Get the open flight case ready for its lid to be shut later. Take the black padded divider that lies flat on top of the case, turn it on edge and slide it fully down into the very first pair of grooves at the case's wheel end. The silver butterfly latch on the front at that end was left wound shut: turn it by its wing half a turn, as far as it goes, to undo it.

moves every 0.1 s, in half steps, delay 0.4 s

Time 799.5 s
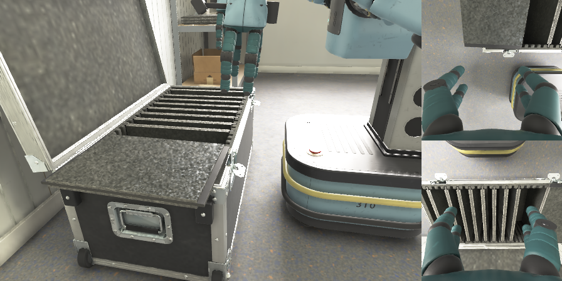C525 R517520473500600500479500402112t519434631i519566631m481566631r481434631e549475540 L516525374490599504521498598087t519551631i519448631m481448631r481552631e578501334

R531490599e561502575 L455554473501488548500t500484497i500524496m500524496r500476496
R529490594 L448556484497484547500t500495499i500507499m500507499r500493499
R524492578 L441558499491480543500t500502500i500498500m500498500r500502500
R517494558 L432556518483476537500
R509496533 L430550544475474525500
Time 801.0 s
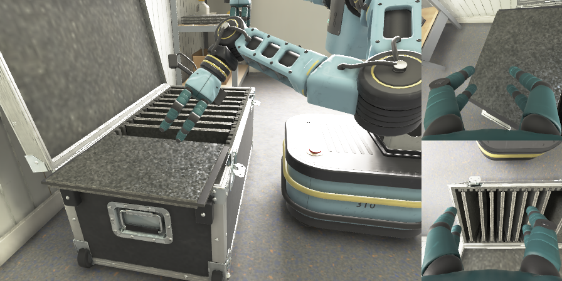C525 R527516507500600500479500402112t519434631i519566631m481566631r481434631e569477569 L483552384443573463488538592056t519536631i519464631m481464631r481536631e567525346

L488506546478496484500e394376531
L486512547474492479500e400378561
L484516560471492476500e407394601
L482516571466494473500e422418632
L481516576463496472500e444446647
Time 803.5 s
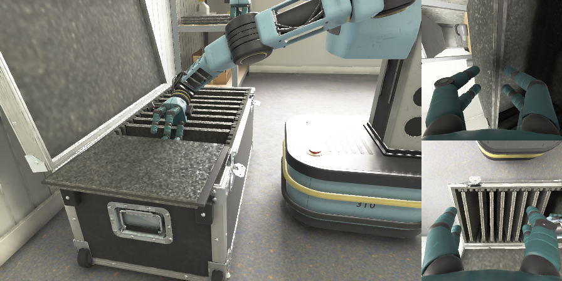C525 R527516508500600500479500402112t519434631i519566631m481566631r481434631e569477569 L470574417477538410509593537036t519526631i519473631m481473631r481527631e525514417

Lt500495500i500505500m500505500r500494500
L500498500t500495500i500505500m500505500r500494500
Lt500495500i500505500m500505500r500494500
Lt500499499i500502499m500502499r500498499
Lt500494497i500511496m500511496r500490496
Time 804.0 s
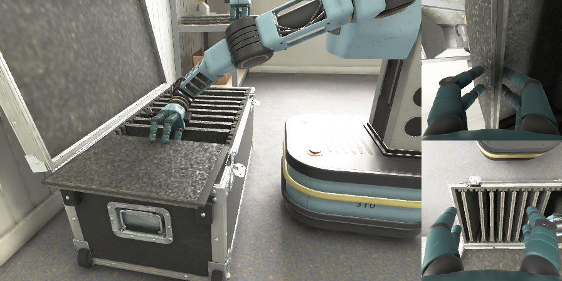C525 R527516508500600500479500402112t519434631i519566631m481566631r481434631e569477569 L469576414477538410509593537023t519519631i519480631m481480631r481519631e525514414

Lt500488495i500520492m500520492r500481491
Lt500484493i500525489m500525489r500475488
Li500523489r500476488
L502496499m500523489
L502478499502500499500
L501454497504500499500
L498418494506500498500e473440452
L497390491509500497500e471422438
L497372484518498496500e474402429
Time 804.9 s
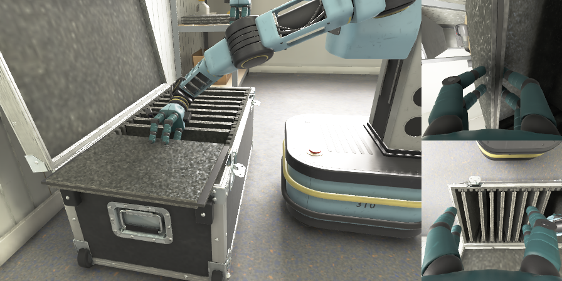C525 R527517508500600500479500402112t519434631i519566631m481566631r481434631e569477569 L469575414477537410509593536015t519515630i519484631m481484631r481515631e525514415

L497366480525498494500e484394421
Re500498500 L496372476535498492500t500489496i500524489r500479490e494394420
R502500499 L495384472539498489500e506398422
L494400470542496488500e515404430
L494412468542496488500e522416434
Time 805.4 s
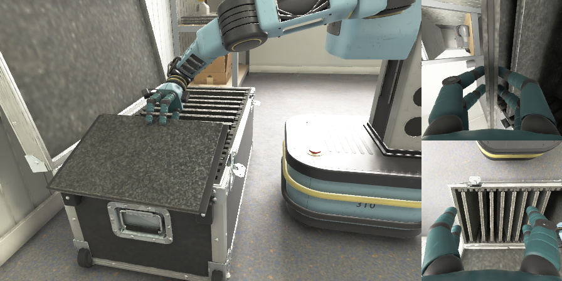C525 R527517508500600500479500402112t519434631i519566631m481566631r481434631e569477569 L469559413477543413511590542013t519513629i519484631m481484631r481513630e519502403

L494424470545496489500e527436434
L494432468546498491500e530456431
L494438470546498491500
L494444470546500491500
L496452470544500492500i500524487m500524488r500480491
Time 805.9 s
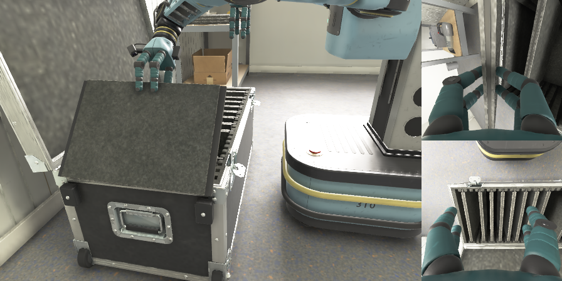C525 R527517507500600500479500402112t519434631i519566631m481566631r481434631e569477569 L467536408482569429517573567013t519512629i519484631m481484631r481513630e521480386

L496458468544500494500
L496464468544498494500
L494466468544498494500
L494468470544498494500
L495472472540500495500
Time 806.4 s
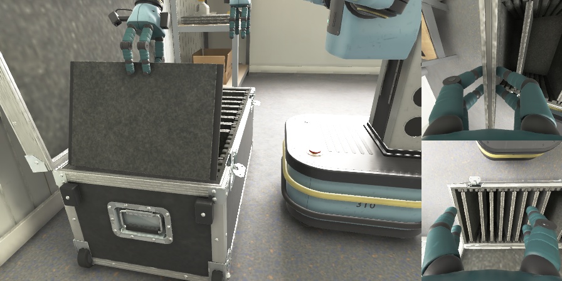C525 R527517507500600500479500402112t519434631i519566631m481566631r481434631e569477569 L466524402489590458521544587013t519513629i519484631m481484631r481513630e527474371

L497478478534500495500
L499482484525500498500
L499488490515500499500
hold
hold
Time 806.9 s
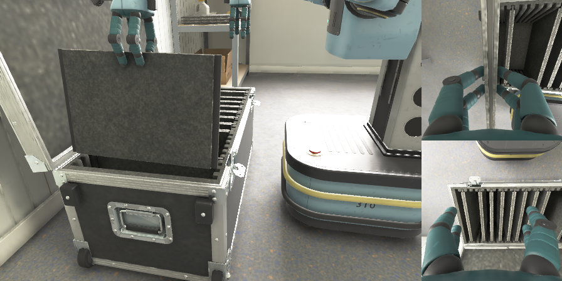C525 R527517507500600500479500402112t519434631i519566631m481566631r481434631e569477569 L465518396494599490521511597012t519513630i519484631m481485631r481513630e532475362

hold
Li500523489m500522489r500478490
hold
L505494503
hold
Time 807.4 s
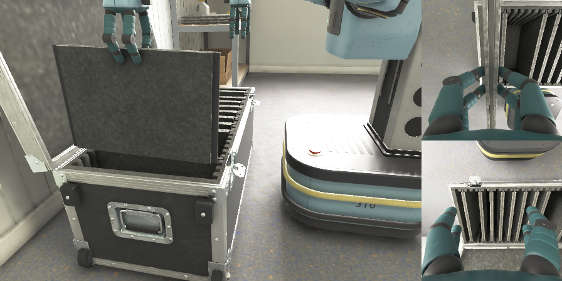C525 R527517507500600500479500402112t519434631i519566631m481566631r481434631e569477569 L464516394495600502522499598013t519514630i519485630m481485630r481514630e534476359

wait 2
L500502500t500485493i500527485m500526486r500474486
L500508500502500499500t500476487i500538473m500538474r500462474
L500514500504500499500t500474486i500540471m500539472r500461472
L500512500t500475485i500540470m500540471r500461471
L500508500502500499500
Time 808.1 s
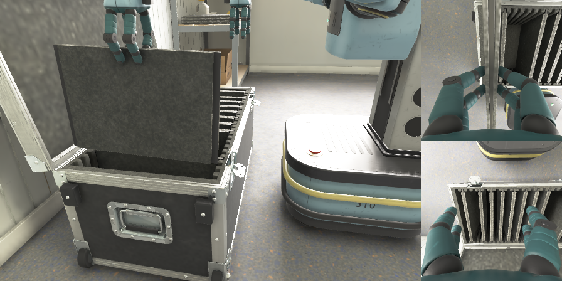C525 R527517507500600500479500402112t519434631i519566631m481566631r481434631e569477569 L464516394495600501521500598013t519514630i519485631m481485630r481514630e534476359

hold
hold
hold
L501500502498502501500
L501506502496502499500
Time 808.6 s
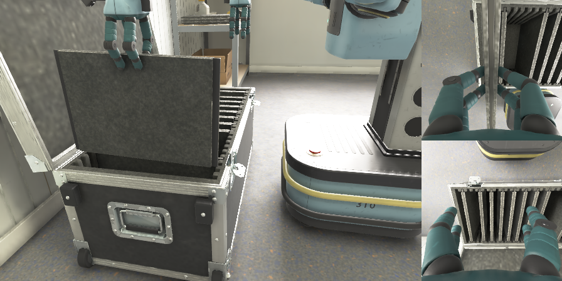C525 R527517507500600500479500402112t519434631i519566631m481566631r481434631e569477569 L464519394496600503521498598011t519513629i519485630m481485630r481513630e534477359

L503512501
L504514501
L508512499
L510512499
L508514499e504500494
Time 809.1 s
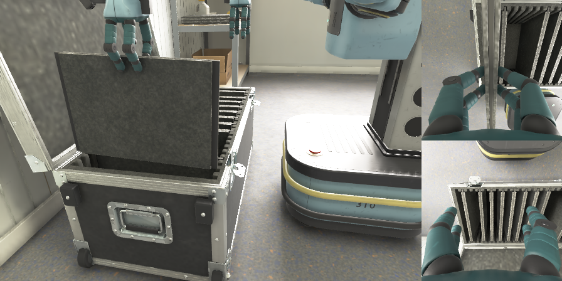C525 R527517507500600500479500402112t519434631i519566631m481566631r481434631e569477569 L464521394497600502522499597011t519513629i519485630m481485630r481513630e534478359

L503518501499500498500
L497520503
L492522503499500496500
L491522503499500496500
L491526503497500497500
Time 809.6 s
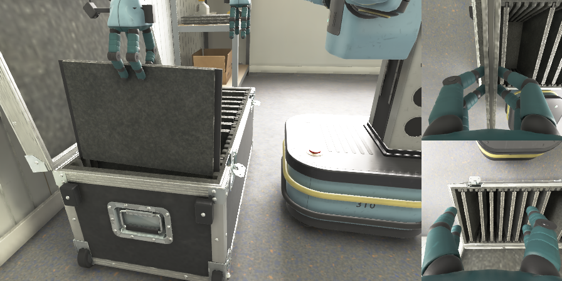C525 R527517507500600500479500402112t519434631i519566631m481566631r481434631e569477569 L465525394497600501522499597011t519513629i519485630m481485630r481513630e534479358

L492534503493500498500
L495542504489500499500
L497540503490500501500t500476487
L499534503491500503500
L501518502
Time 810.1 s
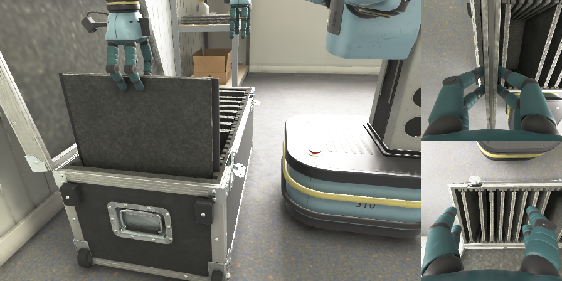C525 R527517507500600500479500402112t519434631i519566631m481566631r481434631e569477569 L463531394500600500522500598011t519513629i519485630m481485630r481513630e532480360

hold
hold
hold
hold
hold
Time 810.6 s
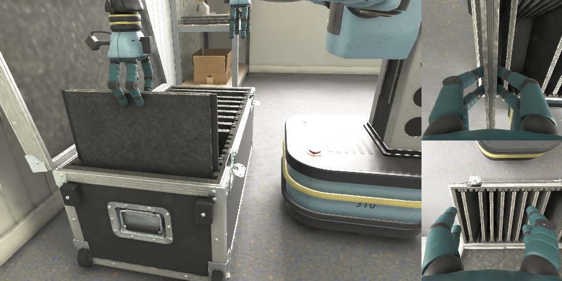C525 R527517507500600500479500402112t519434631i519566631m481566631r481434631e569477569 L462539394499600494522506597011t519513629i519485630m481485630r481513630e531482362

L500496500
hold
L500496500496500501500
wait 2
L502494499498502501500
hold
L502504499
L501520502i500541469m500540470r500461472
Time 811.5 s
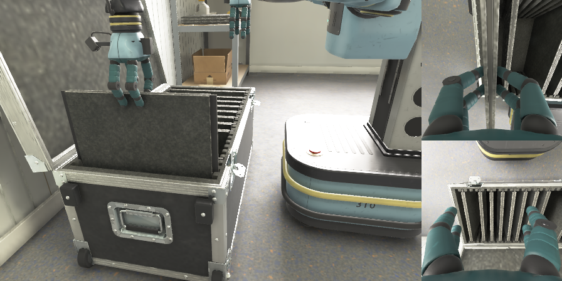C525 R527517507500600500479500402112t519434631i519566631m481566631r481434631e569477569 L462539394499600493522507597011t519512629i519485630m481485630r481513630e531482362

L501544502
L501564502e494520506
L502582499e494524506
L502590499e492526509
L502594499
L502596499
L502594499
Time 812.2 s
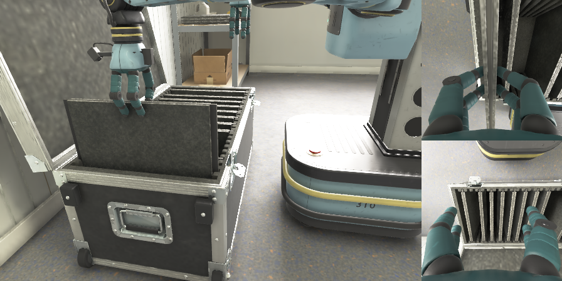C525 R527517507500600500479500402112t519434631i519566631m481566631r481434631e569477569 L462546394499600493522507597011t519512629i519485630m481485630r481513630e530485363

L502592499
L502580499
L502564499
L502544499
L502528499
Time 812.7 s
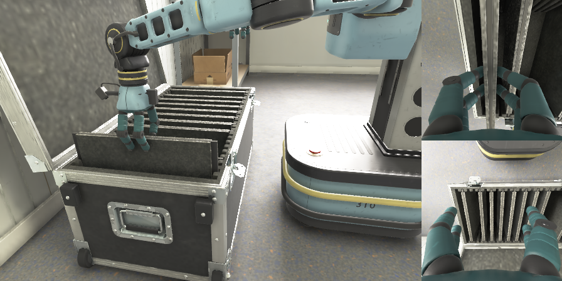C525 R527517507500600500479500402112t519434631i519566631m481566631r481434631e569477569 L462567394500600493522507597011t519512629i519485630m481485630r481513630e529492365

L502516499
hold
L500500500t500477488i500541468
hold
hold
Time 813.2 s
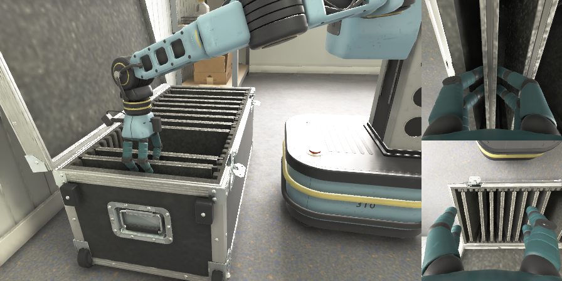C525 R527517507500600500479500402112t519434631i519566631m481566631r481434631e569477569 L462581394499600493522507597011t519512629i519485630m481485630r481513630e528498368

L500500500500500500500t500482492i500534479m500533480r500469481
Lt500494498i500513495m500512495r500488495
Lt500501500i500499500m500499500r500501500
Lt500503500i500497500m500497500r500503500
Lt500505500i500496500m500496500r500505500
Lt500516501i500486500m500486500r500516500
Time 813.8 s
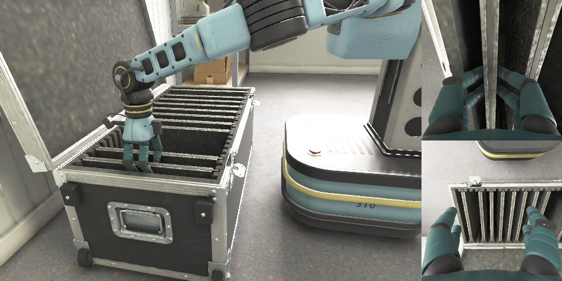C525 R527517507500600500479500402112t519434631i519566631m481566631r481434631e569477569 L462582394499600494522506597012t519513629i519485631m481485630r481513630e528499368

Li500483500m500483500r500516501
Lt500513501i500482500m500481500r500512501
Lt500513501i500480500m500479500r500511501
Lt500515502i500478501m500477501r500513501
Lt500516502i500477501m500476501r500515501
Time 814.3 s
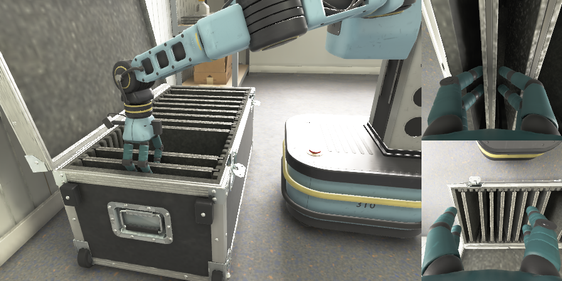C525 R527517507500600500479500402112t519434631i519566631m481566631r481434631e569477569 L462582395499600493522507597023t519520630i519481630m481481630r481521630e527499368

Lt500518502i500476501m500475502r500516501
Lt500519501i500474501m500473502r500517501
Lt500519501i500473501m500472502r500517501
Lt500520501i500472501m500470501r500518501
L503510497t500521501i500471501m500469501r500519501
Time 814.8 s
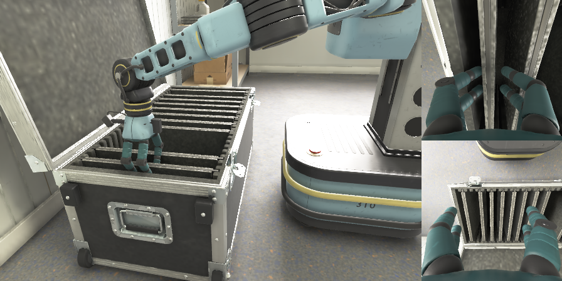C525 R528517508500600500479500402112t519434631i519566631m481566631r481434631e569477569 L462581395499600493522507597029t518523630i519478629m481478628r481524630e527499368

Lt500521500i500470500m500469500r500519500
Lt500521499i500470500m500469499r500519500
Lt500522499i500470500m500468499r500520500
Li500468500m500467499r500521500
Lt500523500m500466499
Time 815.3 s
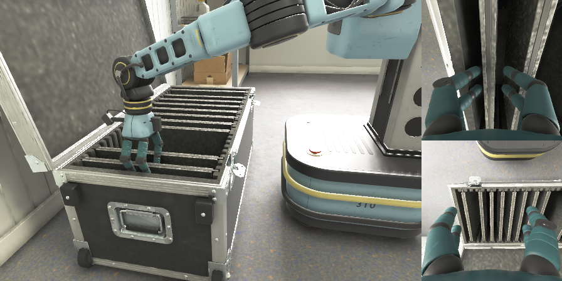C525 R528517508500600500479500402112t519434631i519566631m481566631r481434631e569477569 L462580395498600493521507597036t518527631i519474629m481474630r481527630e527498368

Lt500524500i500466500m500465499r500522500
Lt500525500m500464499r500523500
Lt501526499i500465499m500463498r500524500
Lt501527499i500464499m500462498r500525500
Li500463498m500461497
Lt500528499i500462498m500460497r500526499
Li500461497m500459496r500527499
Lt500529498i500460497m500458496
Lt500530499m500457496r500528499
Lt500531498i500459496m500456495
Lr500529498
Lt500532498i500458496m500455495r500530498
Li500457496m500454494
Lr500531498
Lt500533498i500456495m500453494r500532498
Lm500453494
Li500455495m500452493r500533498
Li500454494r500533497
Lr500534497
Li500453493
Li500452493r500535496
hold
Lt500533497r500536496
Lr500537496
hold
Lr500538496
Lr500538495
Lr500539495
hold
Lr500540495
Lt500534497r500540494
L503514497r500541494
L503504497
L503488497r500542494
L501464497506502500500r500542493e506480485
L497446499514502504500e511474475
L487446492529504511500t500505500i500490501m500490501r500506500
L478460486544508519500t500484498i500520497m500518497r500478498
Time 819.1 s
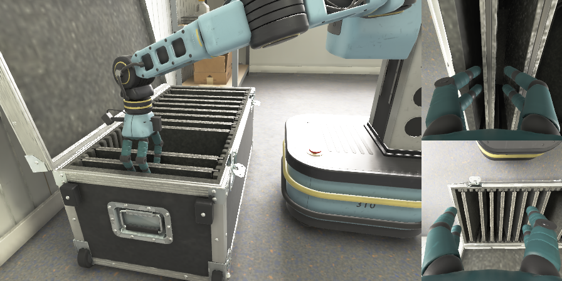C525 R528517508500600500479500402112t519434631i519566631m481566631r481434631e569477569 L462580395498600493521508597038t519528631i519474630m481474630r481528631e528498368

L471470482553510527500t500459494i500557489m500556489r500446491
L470472480554512535500t500499500i500500499m500500499r500497501
L473470477547514541500t500504501i500492501m500493501r500505501
L477472476539516548500t500508503i500486504m500486504r500512504
L483472474529516556500t500499501i500498501m500497501r500503501
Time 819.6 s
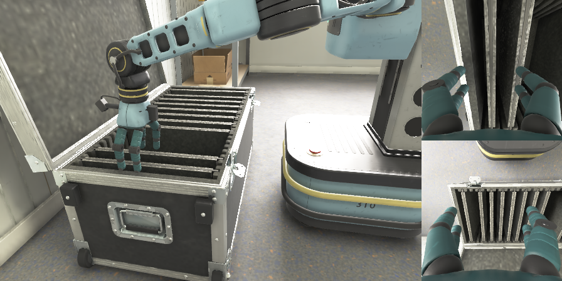C525 R527517507500600500479500402112t519434631i519566631m481566631r481434631e569477569 L460571394493599508524494597069t519541631i519456632m481456631r481544631e531495361

L492476475520514561500t500499500
L504478475511512564500
L515480476503508565500
L528482478494504565500
L541484478490500565500
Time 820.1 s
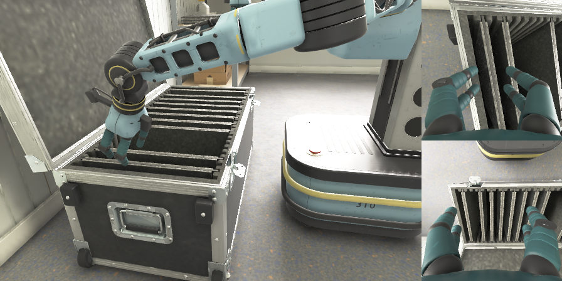C525 R527516507500600500479500402112t519434631i519566631m481566631r481434631e569477569 L453565390468585541540473588045t519530631i519470631m481470631r481530631e543497349

L555488482485496564500
L568490482483494563500
L582490485480492561500
L594488490478492560500
L609490491475490559500
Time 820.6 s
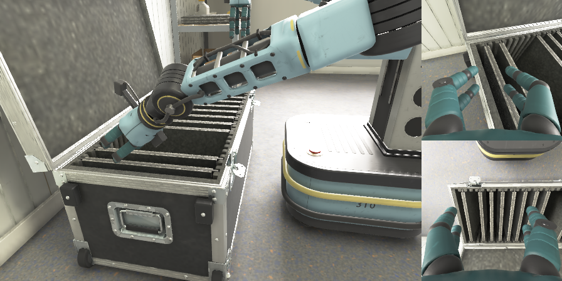C525 R527516507500600500479500402112t519434631i519566631m481566631r481434631e569477569 L456561385435561545553495585044t519530631i519470631m481469631r481530632e559496339

L621492491473490558500
L631494494469490552500
L636498497466492549500
L638502503462494544500
L639508504461494540500
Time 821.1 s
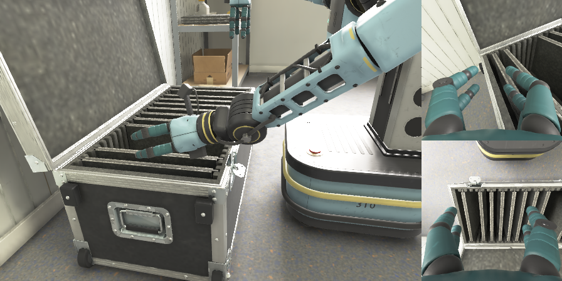C525 R527517507500600500479500402112t519434631i519566631m481566631r481434631e569477569 L473558381411532533542530585044t519530631i519470631m481469631r481530632e572490334

L637514511455494536500
L632522517449494532500
L620534525444494527500
L606546532442496521500
L585562539439498518500
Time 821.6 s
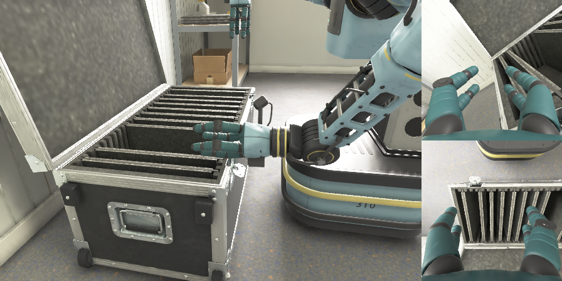C525 R527517507500600500479500402112t519434631i519566631m481566631r481434631e569477569 L502557379403506523521563575044t519530631i519470631m481469631r481530632e575489333

L563574542437498513500
L535588549437500508500
L513594551442500504500
L497584543452500501500
L492564532466502499500
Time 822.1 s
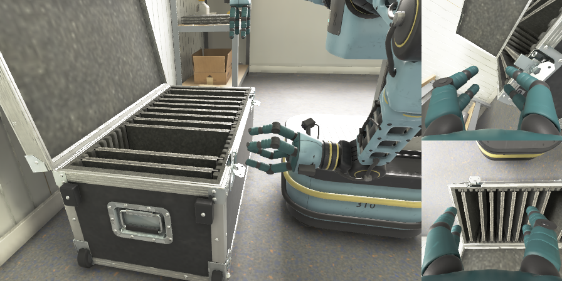C525 R527517507500600500479500402112t519434631i519566631m481566631r481434631e569477569 L526565384402495519504590543044t519530631i519470631m481469631r481530632e570502336

L494536519480502496500
hold
hold
L500500500
L500500500500500500500
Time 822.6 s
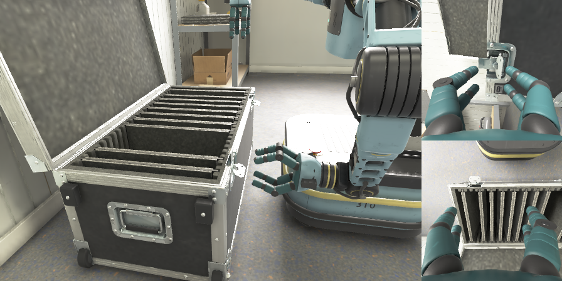C525 R527517507500600500479500402112t519434631i519566631m481566631r481434631e569477569 L530583393402498521499600504044t519530631i519470631m481469631r481530632e565521344

hold
Lt500495500i500505500m500505500r500494500
L489498504
L475498506t500495500i500505500m500505500r500494499
L461498509t500495500i500505500m500505500r500494499
L458498508t500495500i500505500m500505500r500494500
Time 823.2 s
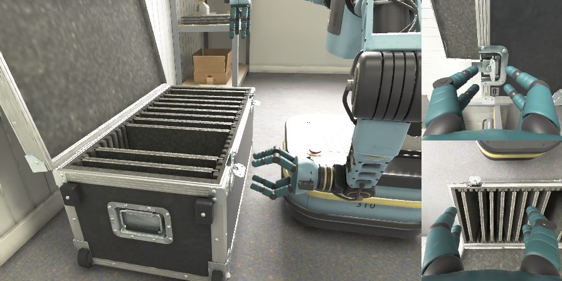C525 R527517507500600500479500402112t519434631i519566631m481566631r481434631e569477569 L529585394402500521500600500044t519530631i519470631m481469631r481530632e565522345

L465496508t500495500i500505500m500505500r500495500
L475492506t500495500i500505500m500505500r500495500
Lt500495500i500505500m500505500r500495500
L494494502t500495500i500505500m500505500r500495500
Lt500495500i500505500m500505500r500495500
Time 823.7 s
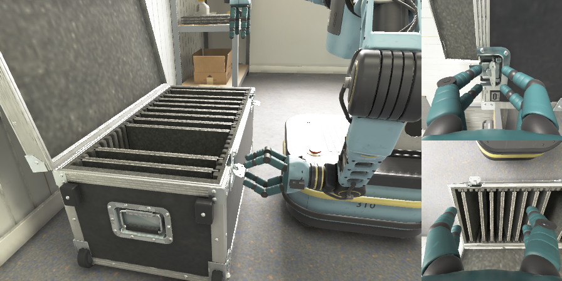C525 R527517507500600500479500402112t519434631i519566631m481566631r481434631e569477569 L524585396402500521500600500029t519523631i519477631m481476631r481522631e564521345

L500498500t500495500i500505500m500505500r500495500
Lt500501500i500505500m500505500r500499500
Lt500501500i500505500m500505500r500501500
Li500505500m500505500
Li500505500m500505500
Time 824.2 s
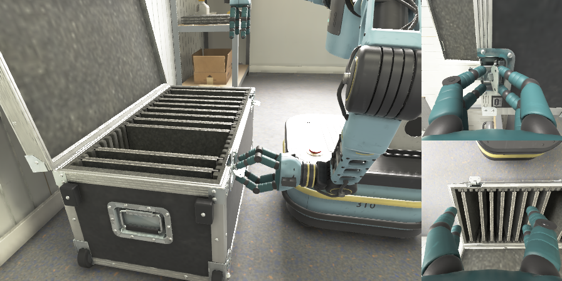C525 R527517507500600500479500402112t519434631i519566631m481566631r481434631e569477569 L520584396402500521500600500015t519516631i519484631m481483631r481516631e563520345

Li500505500m500505500
Li500505500m500505500
Lt500494498i500508497m500508497r500490497
Lt500482492i500524486m500523486r500473487
Lt500499500i500501500m500501500r500498500
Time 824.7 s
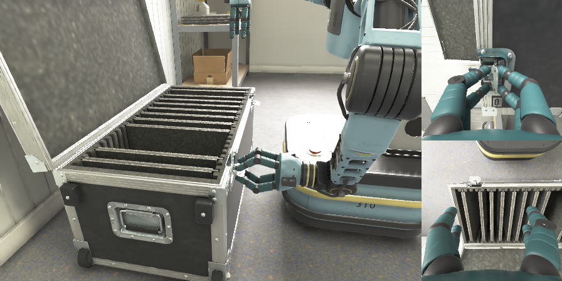C525 R527517507500600500479500402112t519434631i519566631m481566631r481434631e569477569 L520584396402500521500600500008t519515631i519491631m481490631r481516631e563520345

Lt500491496i500517490m500516491r500484492
Lt500480489i500531477m500530478r500469480
Lt500473483i500538466m500537467r500461470
Lt500474484i500537467m500536468
Lm500535469
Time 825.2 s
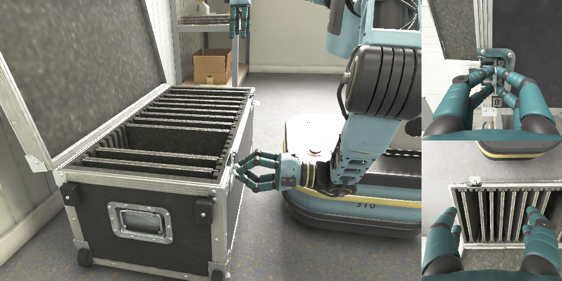C525 R527517507500600500479500402112t519434631i519566631m481566631r481434631e569477569 L520584396402500521500600500000t519512630i519497630m481497630r481511630e563520345

Li500536468
L502500499514500497500
L502500499539500491500e494500502
L502500499571500485500
L502500499601500479500
L502500499620500475500
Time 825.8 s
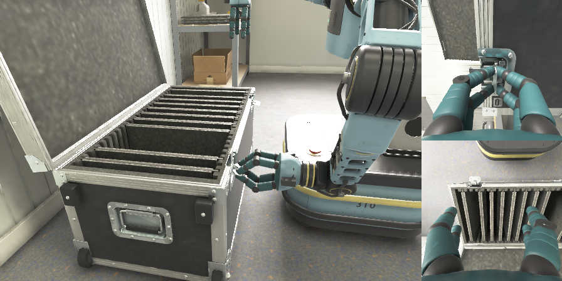C525 R527517507500600500479500402112t519434631i519566631m481566631r481434631e569477569 L520584396402500521500600500000t519511629i519498629m481498629r481511630e563520345

L503500501630500472500
L503500501630500472500e500500500
L503500501630500473500
L503500501630500473500
L503500501632502473500
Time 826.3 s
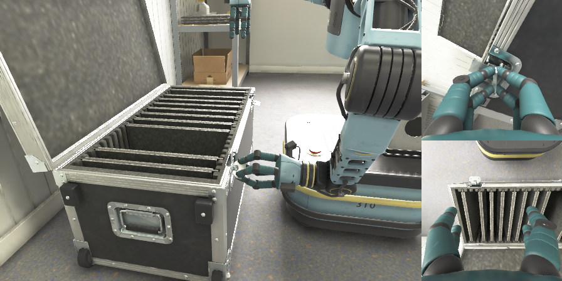C525 R527517507500600500479500402112t519434631i519566631m481566631r481434631e569477569 L520584396402500521510585551000t519511629i519499629m481498629r481510630e563520345

L503500503632502473500e500500500
L503498503632502473500
L501498504630500473500
L501496504628500472500
L501496504622500474500
